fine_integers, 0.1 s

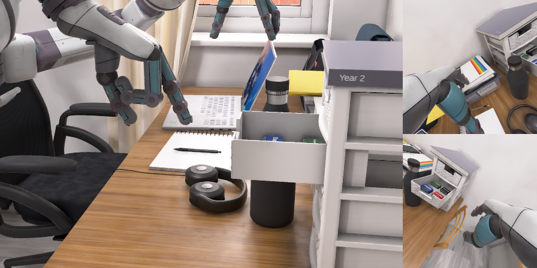R 613 -228 373, 0 0 -100, 100 0 0, 21, tips 30 55 151, 31 138 150, 8 54 93. L 729 381 398, 0 0 -100, -100 0 0, 119, tips 22 14 152, 30 -130 154, 6 -130 154. Camera 827 -915 607, -15 93 -35, 99 15 -1
61335,-22759,37341,22186,22227,9,2069,3025,5489,15097,3128,13755,15048,841,5441,9314,72852,38086,39755,22214,-22213,-7,11900,2153,1365,15191,2991,-12964,15358,581,-13014,15448

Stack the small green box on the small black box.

63259,-19775,36932,21141,22421,-236,2222,3031,5489,15092,3142,14085,14891,826,5417,9332,72893,38094,39723,22203,-22212,-11,11900,2153,1365,15190,2991,-12964,15358,581,-13014,15448
